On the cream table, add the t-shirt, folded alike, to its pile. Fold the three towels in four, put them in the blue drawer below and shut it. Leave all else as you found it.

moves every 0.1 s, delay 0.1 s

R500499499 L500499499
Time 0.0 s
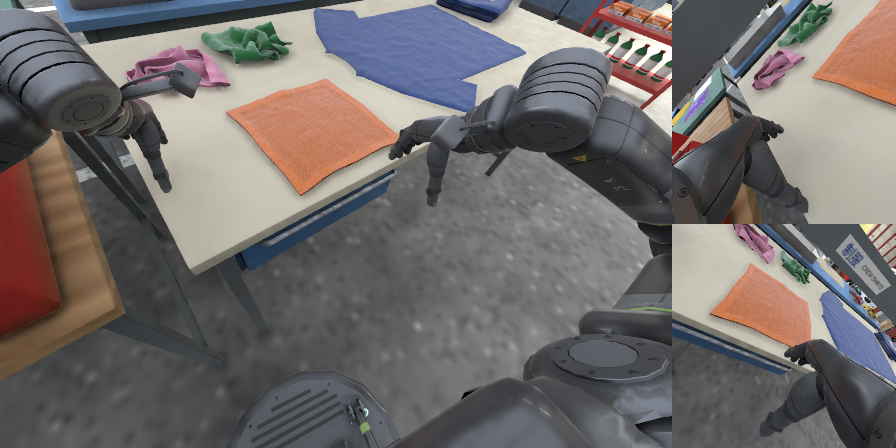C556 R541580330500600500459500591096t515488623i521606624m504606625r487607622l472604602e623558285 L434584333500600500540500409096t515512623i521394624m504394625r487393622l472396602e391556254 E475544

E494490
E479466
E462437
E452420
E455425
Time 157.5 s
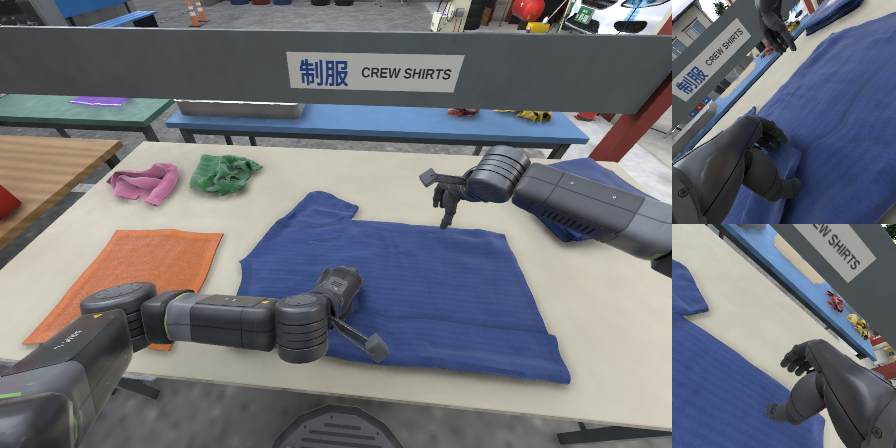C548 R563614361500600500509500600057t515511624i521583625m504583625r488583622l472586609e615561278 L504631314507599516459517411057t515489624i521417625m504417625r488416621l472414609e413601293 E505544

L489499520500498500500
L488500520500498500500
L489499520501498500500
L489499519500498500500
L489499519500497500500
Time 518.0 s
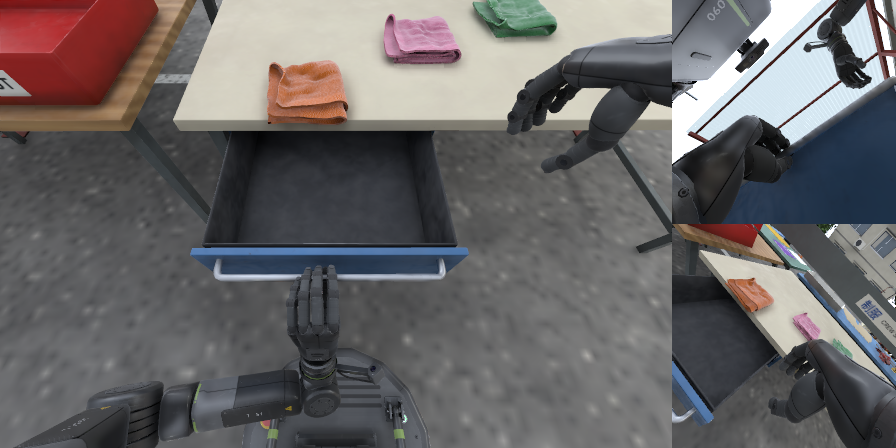C562 R557555305497600508466492594043t515518624i521576625m504576626r487576622l472578609e631541245 L495602279500476597499597524000t516455623i524444624m504444624r488440621l474441608e417623229 E500545

hold
hold
hold
L500499493
L500499490t506468481r500507497
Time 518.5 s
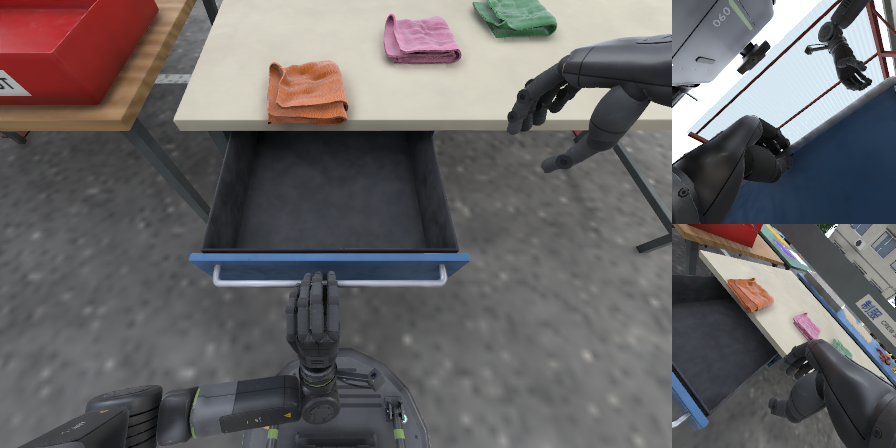C562 R557555305497600508466492594043t515518624i521576625m504576626r487576622l472578609e631541245 L495602278500476597499597524000t516455623i524444624m504444624r488440621l474441608e417623228 E500545

L500499485
L500499483
L500499484
L500499488
L500499492
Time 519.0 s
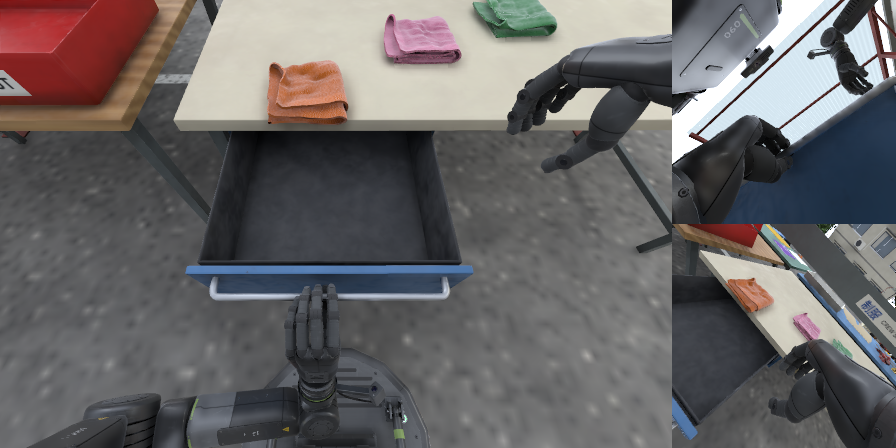C562 R557555305497600508466492594043t515518624i521576625m504576626r487576622l472578609e631541245 L495602272500476597499597524000t516455623i524444624m504444624r487441621l474441608e417624225 E500545

hold
Li496522489
hold
hold
L499499494i498521490
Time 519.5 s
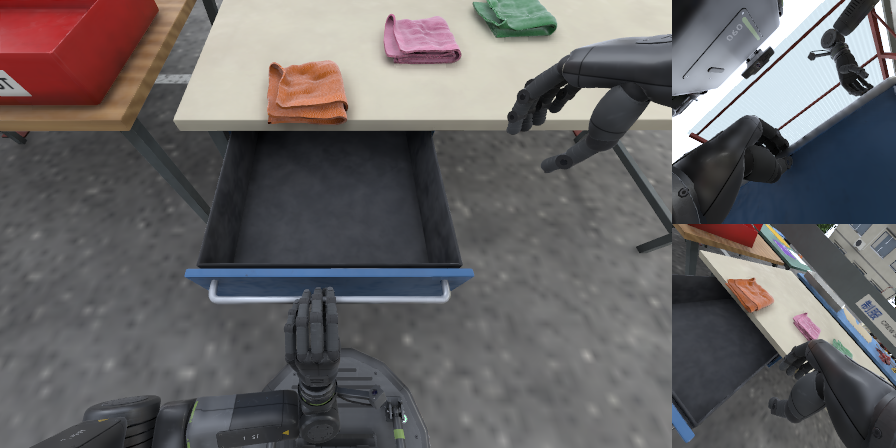C562 R557555305497600508466492594043t515518624i521576625m504576626r487576622l472578609e631541245 L495602272500476597499597524000t515455623i521444624m504444624r487441621l473441608e417624225 E500545

L499499491
L499499487
L499499485
L499499485
L499499488
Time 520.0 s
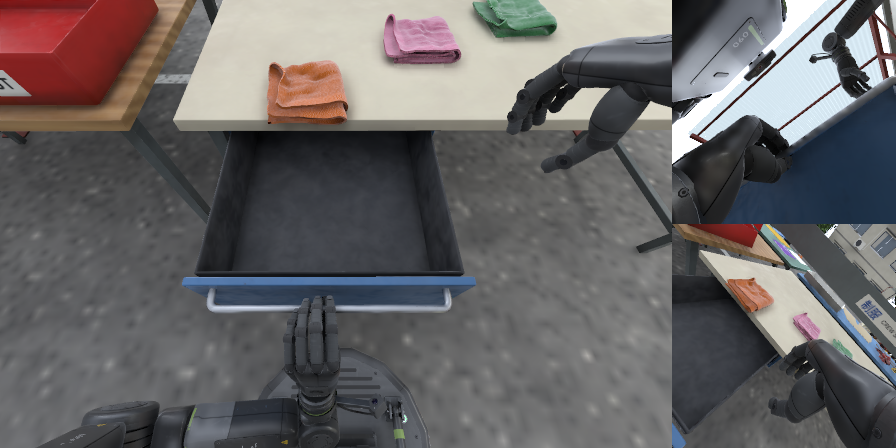C562 R557555305497600508466492594043t515518624i521576625m504576626r487576622l472578609e631541245 L495602267500476597499597524000t515455623i521444624m504444624r487441621l473441608e417624222 E500545

hold
hold
hold
L499499494
L499499491
L499499487
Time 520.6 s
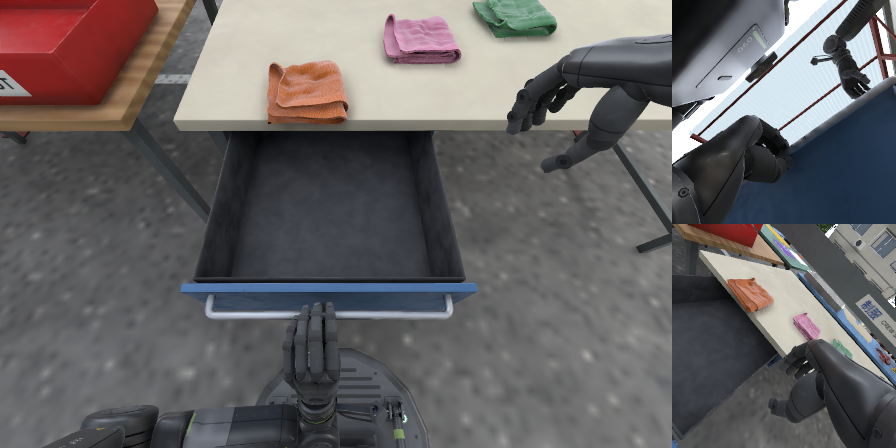C562 R557555305497600508466492594043t515518624i521576625m504576626r487576622l472578609e631541245 L495602265500476597499597524000t515455623i521444624m504444624r487441621l473441608e416624221 E500545

L499499485t507468482r501508497l501502500
L499499486
L499499488
Lm501507497
hold
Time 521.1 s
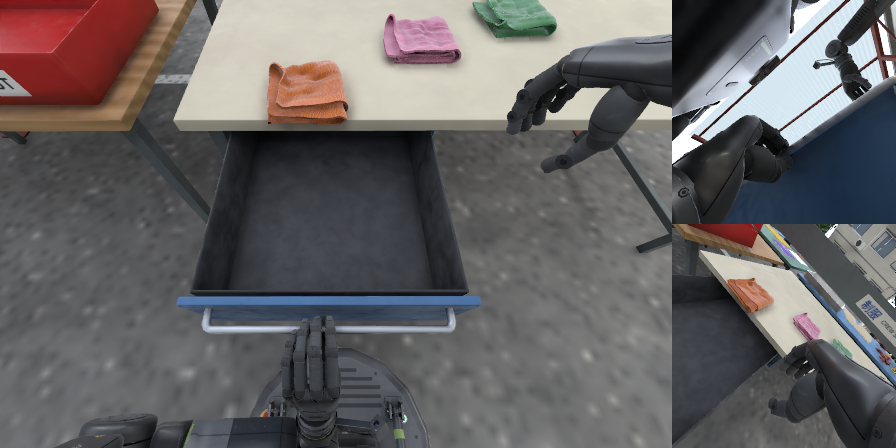C562 R557555305497600508466492594043t515518624i521576625m504576626r487576622l472578609e631541245 L495602261500476597499597524000t515455623i521444624m504444624r487441621l473441608e416624219 E500545

hold
L499499494
L499499491
L499499487
L499499485
L499499486
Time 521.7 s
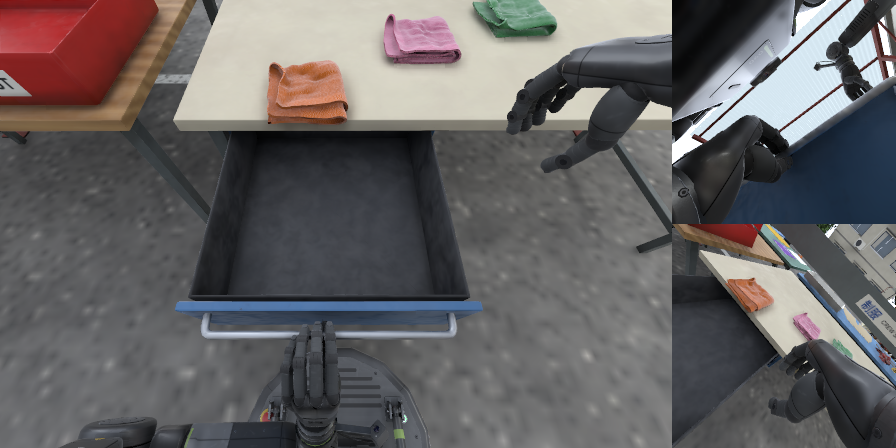C562 R557555305497600508466492594043t515518624i521576625m504576626r487576622l472578609e631541245 L495602259500477597499597523000t516456623i521444625m505444624r487441621l473441608e416624218 E500545

L499500484t506461475m500508495r501506498l500499501
hold
hold
L499499485
hold
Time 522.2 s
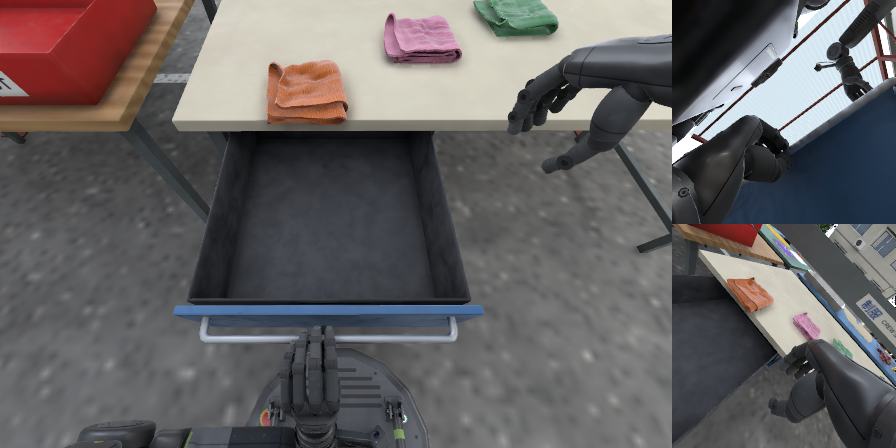C563 R557555304497600508466492594043t515518624i521576625m504576626r487576622l472578609e631540244 L495602257500477597499597523000t515456623i521443625m504444625r487440622l473440609e416623216 E500545

hold
L499499489
L499499492
L499499496
L499499499
L499499499
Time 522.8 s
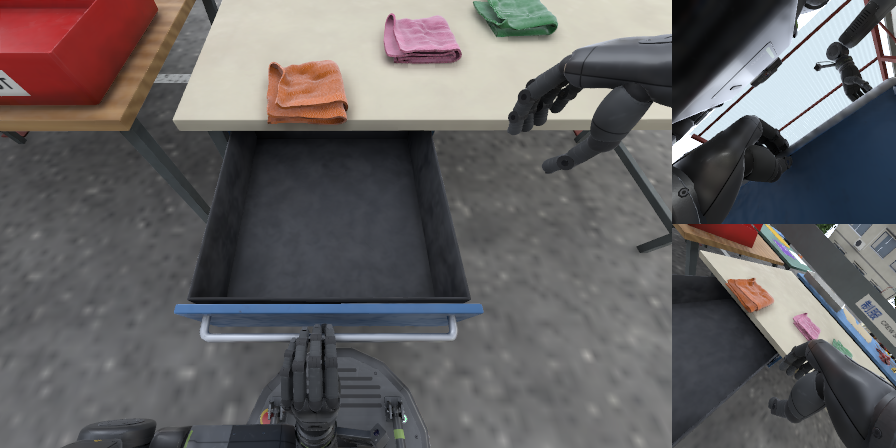C562 R557555304497600508466491594043t515518624i521576625m504576626r487576622l472578609e631540244 L495602258500477597499597523000t515455623i521443625m504444624r487440622l473440609e416624218 E500545

hold
hold
Lt503480490i499511496m500504498r501503499
Lt500501500i500501500m500500501r500500501l500501500
L499499498t500501500i500499500m500499500r500499500l500499500
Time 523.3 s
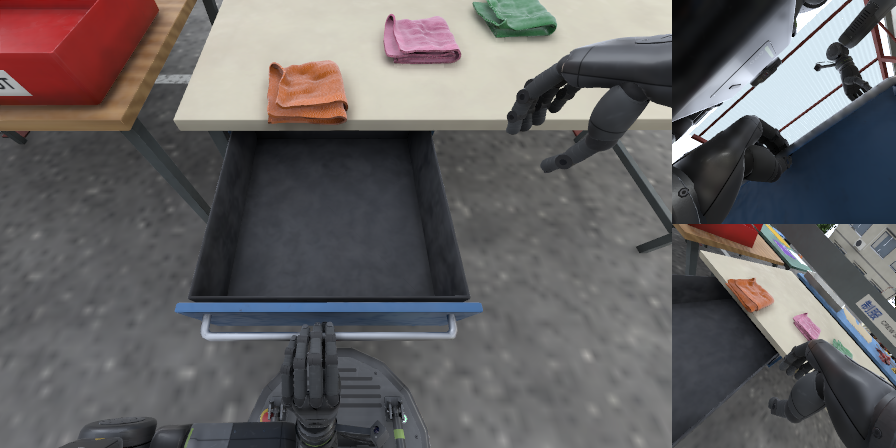C562 R557555305497600508466492594043t515518624i521576625m504576626r487576622l472578609e631541245 L495602259500476597499597524000t515456623i521443625m504444624r487440622l473438609e416624218 E500545

Lt500501500i500499500m500498500r500498500l500498500
L499500499t500501499i500498499m500498499r500498499l500497500
Lt500502500i500498500m500497500r500497499l500497500
Lt500513501i500491500m500490500r500492500l500492500
Lt500519501i500485500m500483500r500489500l500488500
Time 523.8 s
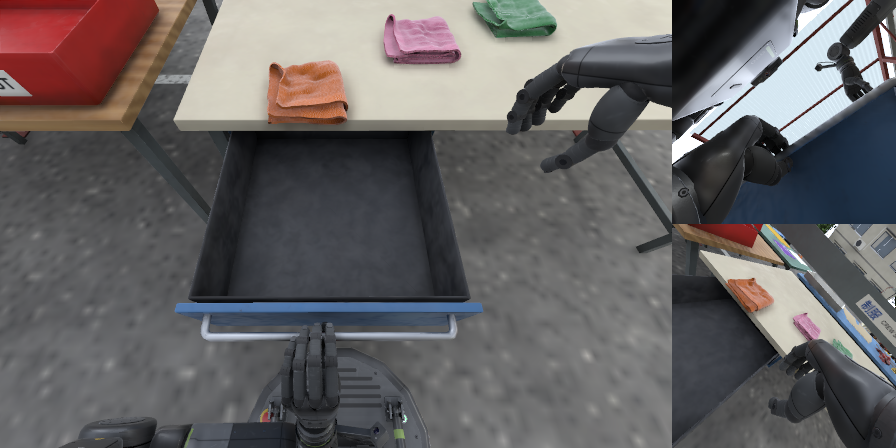C562 R557555305497600508466492594043t515518624i521576625m504576626r487576622l472578609e631541245 L495603259501476597500597524008t515461623i522438625m504438624r487436622l473434609e416624218 E500545

Lt500517501i500488500m500488500l499491500
Li500495500m500496500r500496500l499497500
Li500501501m500501501
Ll500501500
hold
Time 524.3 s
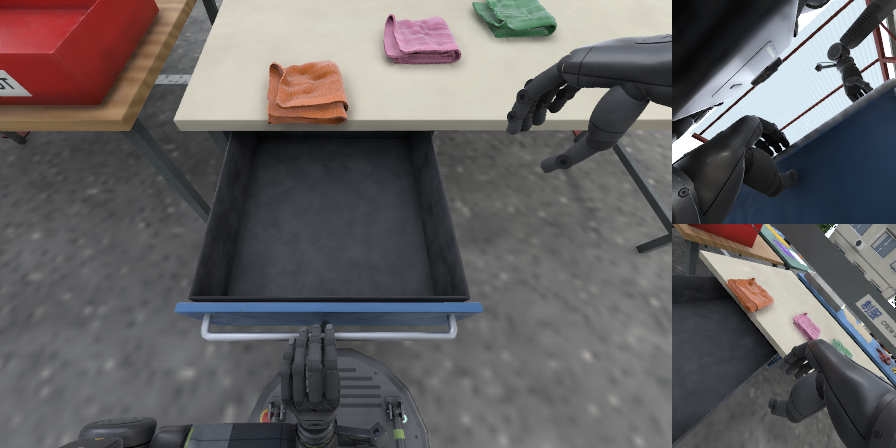C562 R557555305497600508466492594043t515518624i521576625m504576626r487576622l472578609e631541245 L495603259501476597500597524035t515477624i522427626m504428625r487427622l472426609e416624218 E500545

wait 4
L499500499
hold
hold
hold
L499499497499500500500
L498499494498500500500
L497499489497500499500
L497498487496500499500
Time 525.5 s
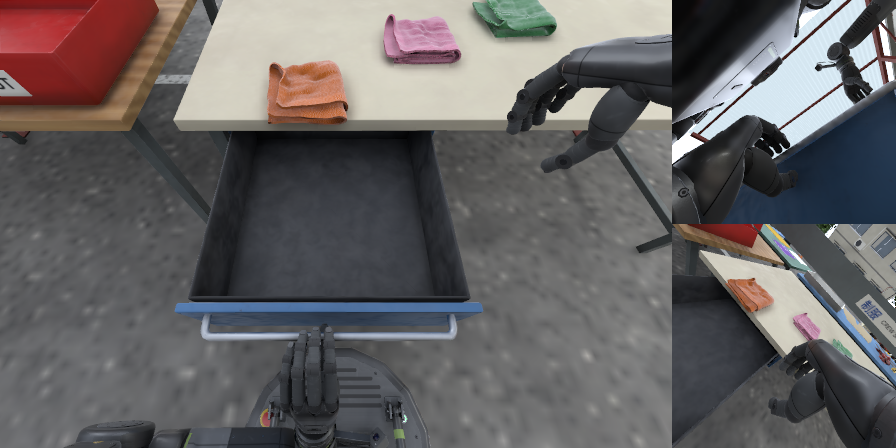C562 R557555305497600508466492594043t515518624i521576625m504576626r487576622l472578609e631541245 L494603256501479598500598521035t515478624i521428626m504428625r487427622l472426609e416624216 E500545

L497498488496500500500
L497499491
L498499495499500500500
hold
hold
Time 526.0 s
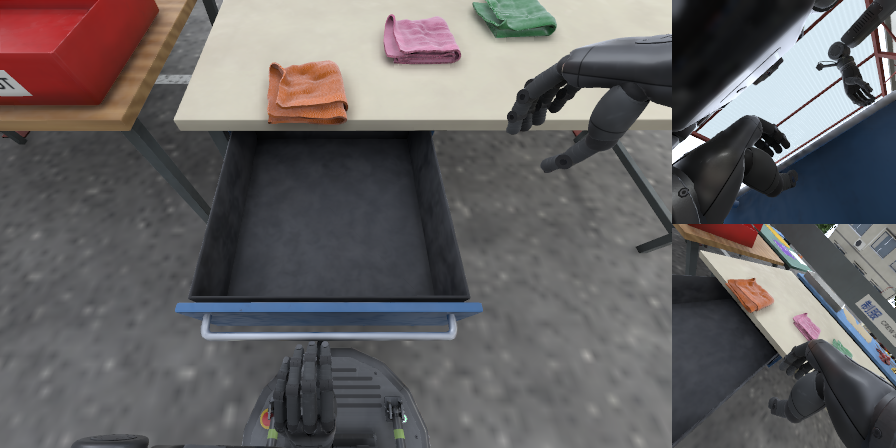C562 R557555305497600508466491594043t515518624i521576625m504576626r487576622l472578609e631541245 L494603253501483598500598517035t515478624i521428626m504428625r487427622l472426609e415623213 E500545

hold
R494499505499497499500t500497500i500503500m500503500r500503500l500503500
R489499512498493499500
R482500519496488498500 L499500500
R478500524496485498500
R475500526496483498500
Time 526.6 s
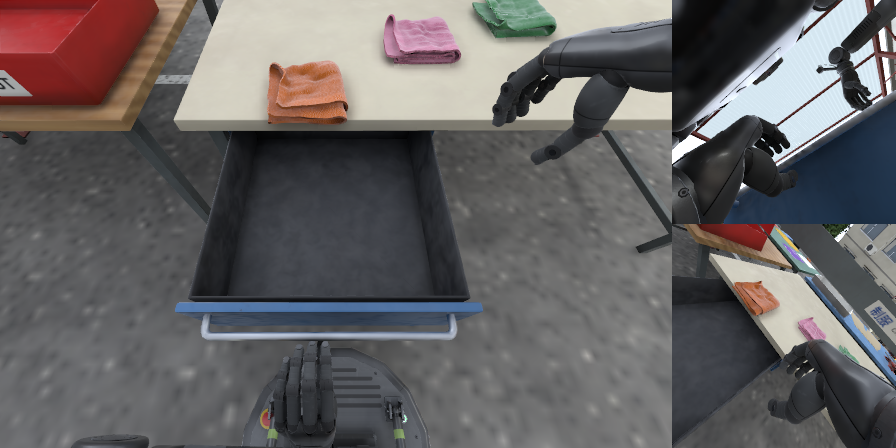C562 R554555309498600505457495590049t515515624i521579625m504579626r487579622l472581609e629540252 L494603253501483598500598517035t515478624i521428626m504428625r487427622l472426609e415623213 E500545

R475500527497483499500
R475501526499483501500
R475501527501483503500
R475502527501483503500
R475502527502483503500
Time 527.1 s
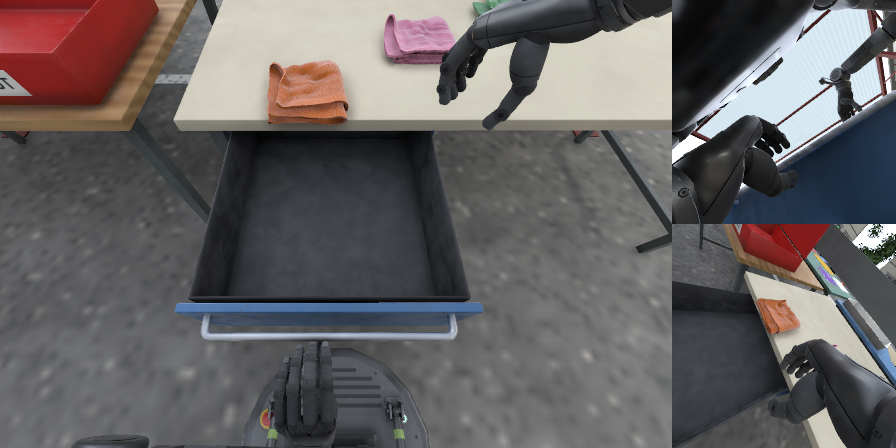C562 R540556325497600500430498571049t515515624i521579625m504579626r487579622l472581609e616542271 L494603253501483598500598517035t515478624i521428626m504428625r487427622l472426609e415623213 E500545

R475503527501483503500
R476503527501483503500
R476504528502483503500e474504522
R477504529503483504500
R477505530503483504500
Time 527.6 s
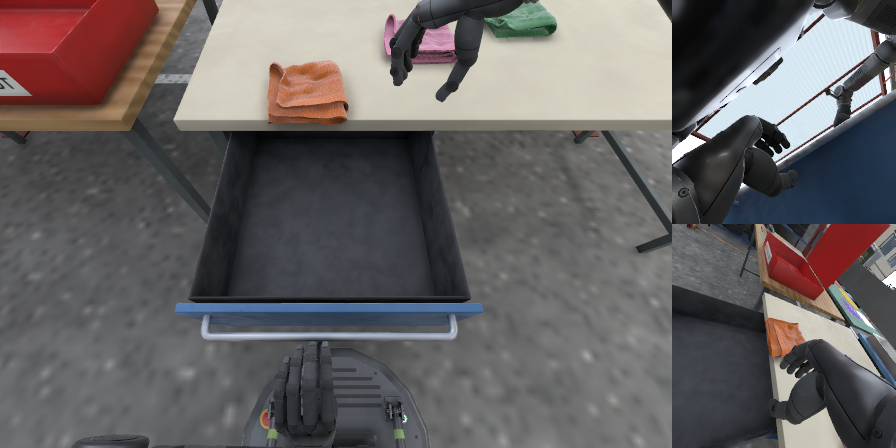C562 R528559340492600500411493546049t515515624i521579625m504579626r487579622l472581609e603545284 L494603253501483598500598517035t515478624i521428626m504428625r487427622l472426609e415623213 E500545

R477507531503483504500
R477507531503483504500
R476508531503483504500
R475510528503485504500
R474512525503486504500
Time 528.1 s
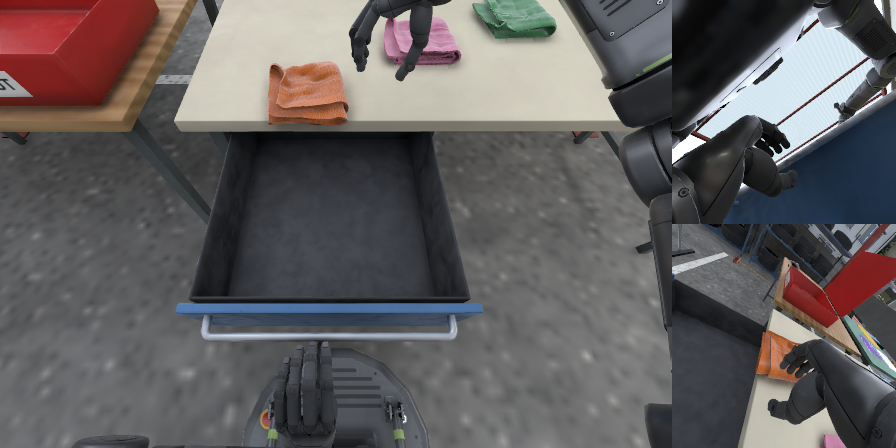C562 R515563356484599500403484516049t515515624i521579625m504579626r487579622l472581609e582547295 L494603253501483598500598517035t515478624i521428626m504428625r487427622l472426609e415623213 E500545

R472517523503488503500
R472520520503490503500
R476519515502493502500
R482515510502495502500
R491508505501497501500
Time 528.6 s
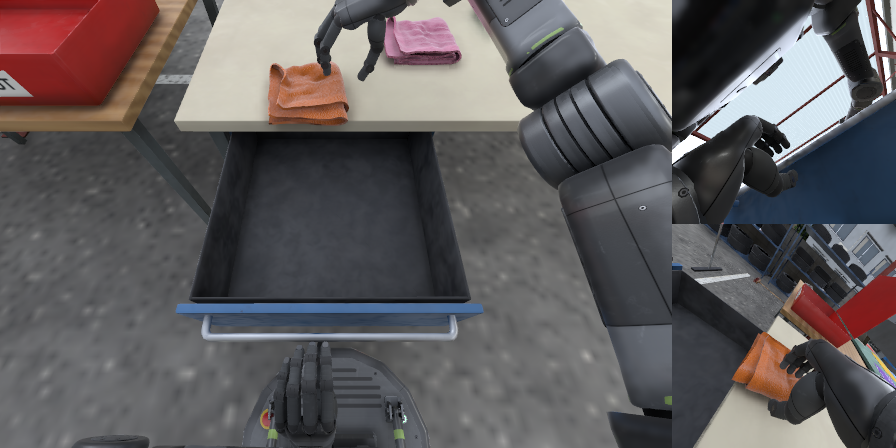C562 R503572366479598500402479498049t515515624i521579625m504579626r487579622l472581609e561546299 L494603253501483598500598517035t515478624i521428626m504428625r487427622l472426609e415623213 E500545

hold
R501498499
hold
hold
hold
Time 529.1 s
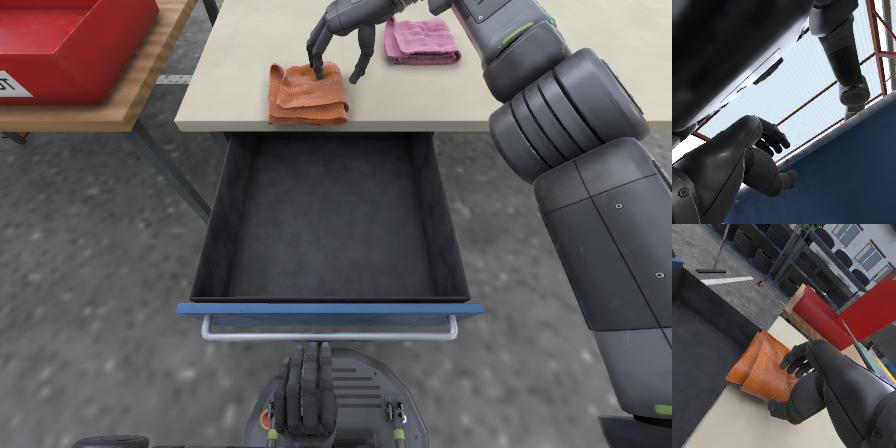C562 R500574368478598500403478495049t515515624i521579625m504579626r487579622l472581609e554544300 L494603253501483598500598517035t515478624i521428626m504428625r487427622l472426609e415623213 E500545

hold
R501498498
hold
hold
R500499498
hold
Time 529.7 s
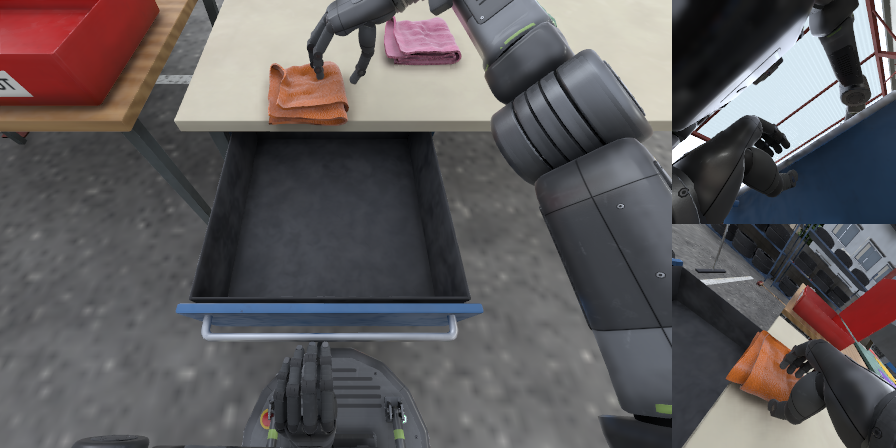C562 R501574368478598500403478495049t515515624i521579625m504579626r487579622l472581609e555544300 L494603253501483598500598517035t515478624i521428626m504428625r487427622l472426609e415623213 E500545

hold
R500501499
R500505499
R500509499
R500511500
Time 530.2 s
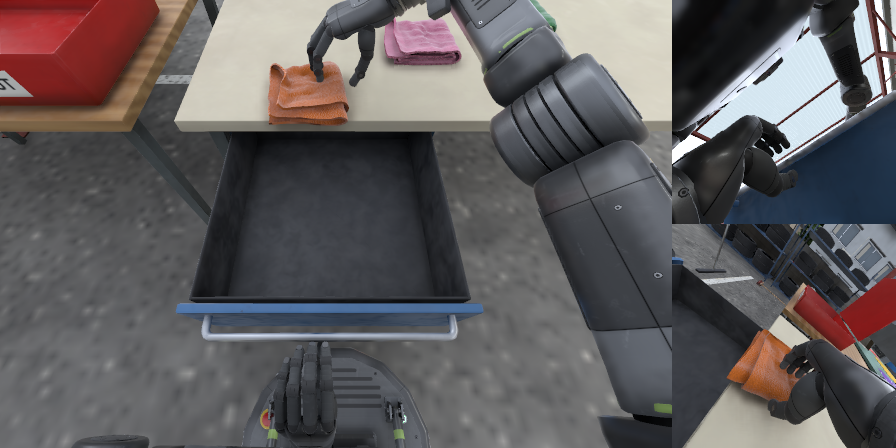C562 R501576368478598500403478495049t515515624i521579625m504579626r487579622l472581609e555546300 L494603253501483598500598517035t515478624i521428626m504428625r487427622l472426609e415623213 E500545

R499512500
R499513499
R500510499
R500507499
hold
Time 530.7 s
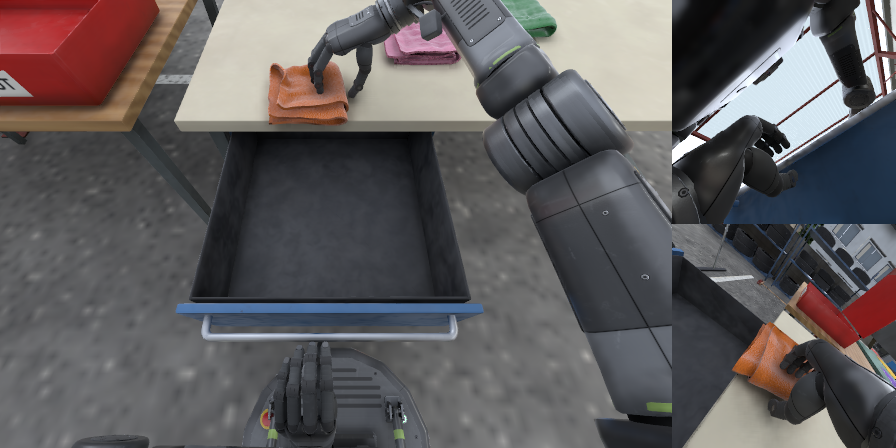C562 R500582368478597500403478495049t515515624i521579625m504579625r487579622l472581609e555549300 L494603253501483598500598517035t515478624i521428626m504428625r487427622l472426609e415623213 E500545

R500502499
hold
hold
Ri500500501
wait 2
R498502499500500502500t500503501i500496500m500496500r500497500l500496500
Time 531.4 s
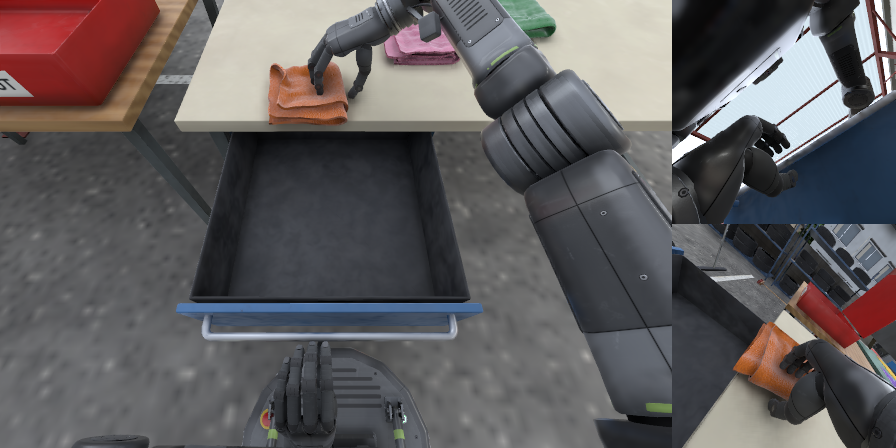C562 R500582368478598500403478495049t515515624i521579626m504579625r487579622l472581609e554549300 L494603253501483598500598517035t515478624i521428626m504428625r487427622l472426609e415623213 E500545

R496502499500500505500t500505501i500494500m500495500r500495500l500495500
R495502499500500506500t500505500i500494499m500495500r500495500l500495500
R496503499500500506500t500505500i500493500m500495500r500495500l500495500
R496503499500500507500t500505500i500494500m500495500r500495500l500495500
R497503499500500507500t500504500i500495500m500495500r500495500l500495500
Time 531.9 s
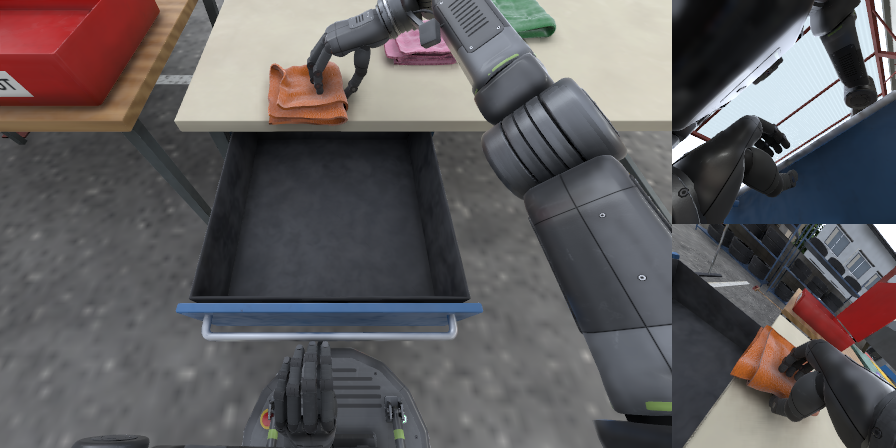C562 R498582368469595500405469495035t515521625i521570626m504571625r487572622l472573609e556551300 L494603253501483598500598517035t515478624i521428626m504428625r487427622l472426609e415623213 E500545

R497504499500500506500t500504500i500493500m500495500r500495500l500495500
R497504499500500506500t500504500i500493500m500495500r500495500l500495500
R497503499500500507500t500504500i500493500m500495500r500495500l500495500
R497503499500500507500t500503500i500492499m500495500r500495500l500495500
R498503499500500506500t500503500i500492499m500495500r500495500l500495500
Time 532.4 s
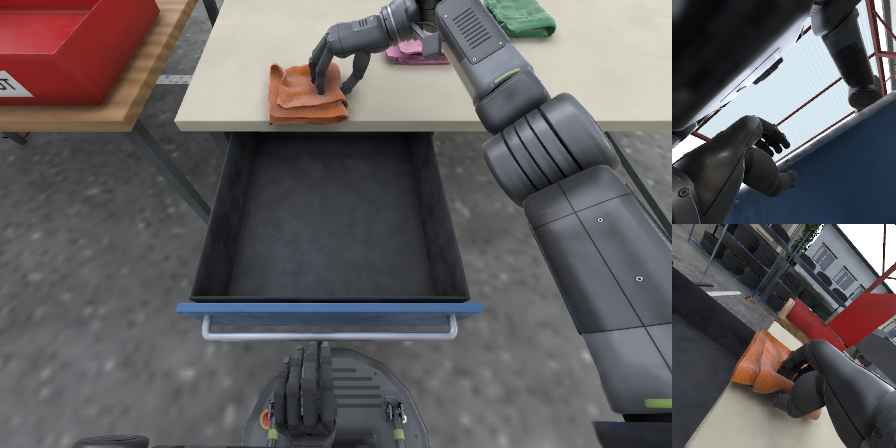C562 R497582368460592500408460495021t515528624i521563626m504565625r487565622l472567609e557554299 L494603253501483598500598517035t515478624i521428626m504428625r487427622l472426609e415623213 E500545

R498503499500500506500t500503500i500492499m500495500r500495500l500495500
R499503499499500506500t500503500i500493499m500494499r500495500l500495500
R499504499499500506500t501504500i500492499m500494499r500495500l500495500
R499504499500500506500t501499500i500496499m500494499r500494500l500495500
R499504499500500506500m500495500r500494500l500495500
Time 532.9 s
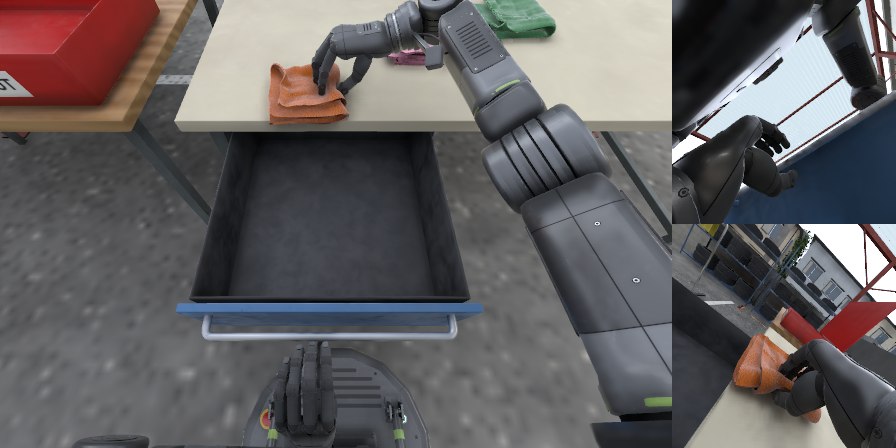C562 R496582368450587500414450495013t514530624i522558627m504558626r487557622l472558609e558558299 L494603253501483598500598517035t515478624i521428626m504428625r487427622l472426609e415623213 E500545

R499504499500500504500i499498499m500494500r500494500l500495500
Rm500494500r500494499l500495500
Rm500493499r500493499l500495500
Rm500492499l500496500
Rt500501500i500496499m500497498r501497500
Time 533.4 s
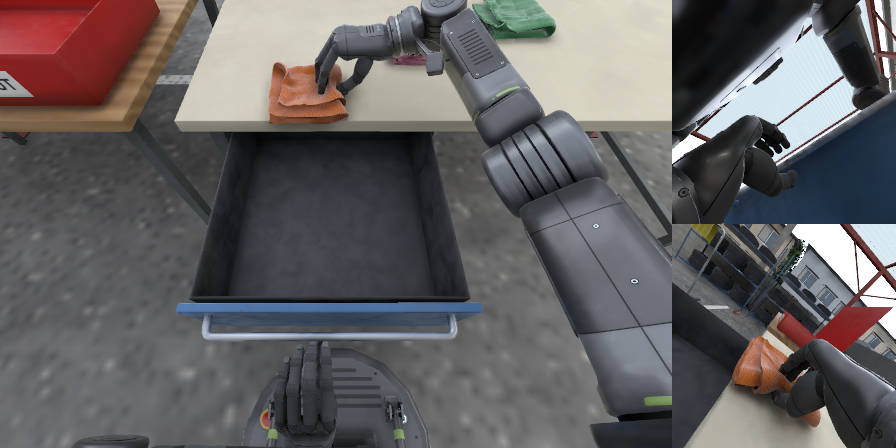C562 R496582369447585501415447495012t515529624i521558626m504553627r487549622l472550609e558559299 L494603253501483598500598517035t515478624i521428626m504428625r487427622l472426609e415623213 E500545

Rt502518495i499487495m501493496
Rt504535486i499479491m501489493r501498499
Rt506544478i498474487m501485492
hold
Rt506541478i498474488m501484492
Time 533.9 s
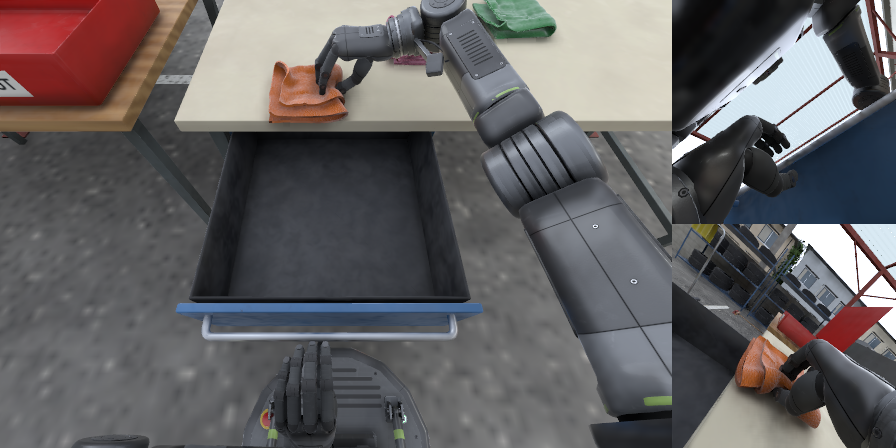C562 R496582368447585501416447495005t516534623i522555625m508553626r487549622l472549609e559559299 L494603253501483598500598517035t515478624i521428626m504428625r487427622l472426609e415623213 E500545

Ri497474487m497484492
Rt505541477i497473487m498483492
Rt506542476i498472486m502482491
R499501499
R498499499t506543476i497472486
R498495498499501498500i498471486m502482491e504496502
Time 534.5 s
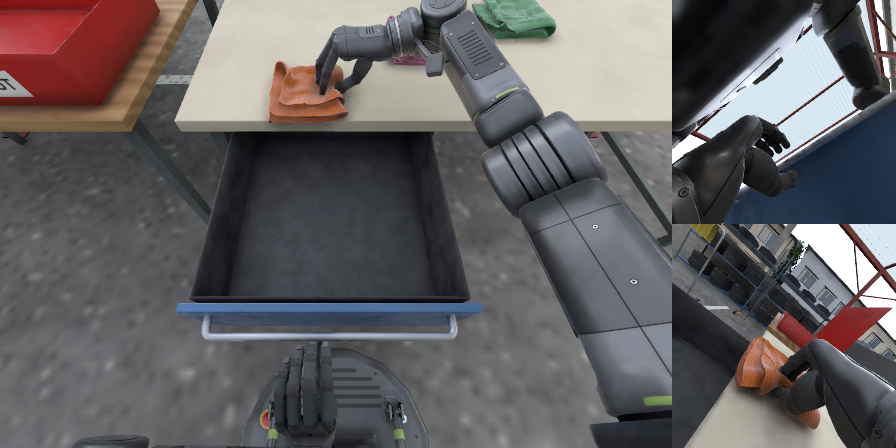C562 R496582368446584501416447495004t515533624i521554626m504552627r487548622l472549609e558559299 L494603253501483598500598517035t515478624i521428626m504428625r487427622l472426609e415623213 E500545

R497490498499501497500t506544476e504494501
R496486498500501497500e502492501
R496484498500500497500t507546475i497471485e499491501
R497483498e498489502
R497485498499500498500e497490501
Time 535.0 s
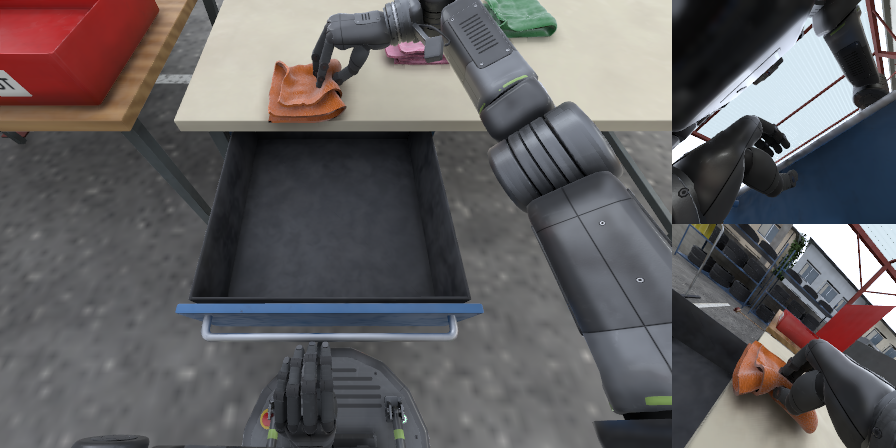C562 R494576368450587501414450496004t515533624i521553626m503551627r488548622l472549609e560556299 L494603253501483598500598517035t515478624i521428626m504428625r487427622l472426609e415623213 E500545

R497485498500501498500e498490501
R497488498500501498500e497493500
R499492498
hold
hold
